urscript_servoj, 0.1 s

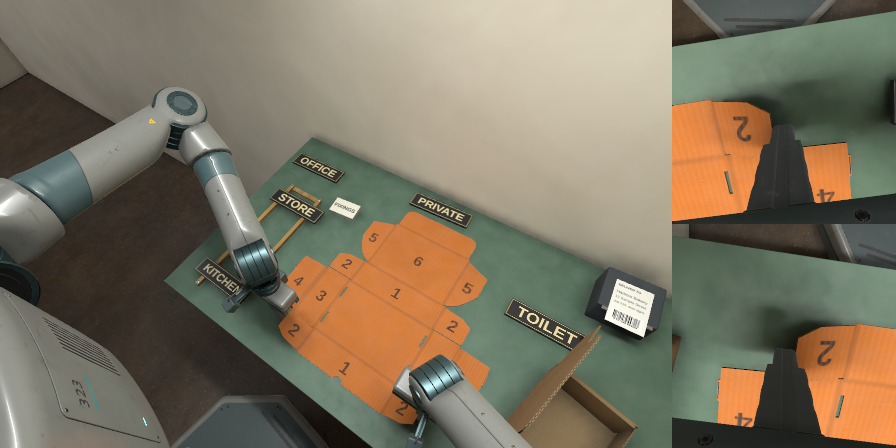R joints 84 54 -123 120 66 -61 65, 458 -307 45, 0 -1 -100, -15 99 -1, 0. L joints 80 23 -120 124 62 -69 118, 396 83 46, -1 1 -100, -16 99 1, 0. Torso joints 814. Base. Camera 287 -339 946, 35 46 -81, 71 -70 -9
servoj([1.4730, 0.9361, -2.1424, 2.0868, 1.1454, -1.0606, 1.1303]) # right
rq_move(255) # right
servoj([1.4045, 0.3984, -2.1001, 2.1637, 1.0892, -1.1965, 2.0572]) # left
rq_move(255) # left
set_torso([0.814])
set_base([0.000, 0.000, 0.0000])

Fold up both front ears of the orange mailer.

servoj([1.4354, 0.9425, -2.1537, 2.0388, 1.1258, -1.0112, 1.0974]) # right
servoj([1.3703, 0.4224, -2.1288, 2.1456, 1.0333, -1.1666, 2.0445]) # left
set_base([0.000, 0.000, -0.0001])
